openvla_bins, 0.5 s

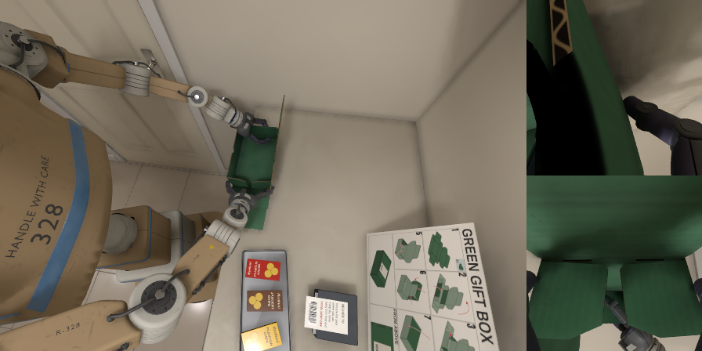R -48 37 861, 15 -40 90, -99 -13 11, 126, tips 0 -81 142, 0 83 142. L 19 -155 956, 75 33 57, 27 -94 19, 6, tips 0 16 145, 0 -7 144. Base. Camera 1670, -4 -41 -91

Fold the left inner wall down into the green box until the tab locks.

130 116 133 128 127 127 255 128 124 125 128 131 125 128 128 128 128 128 128 0 128 128 128 128 128 128 128 128 128
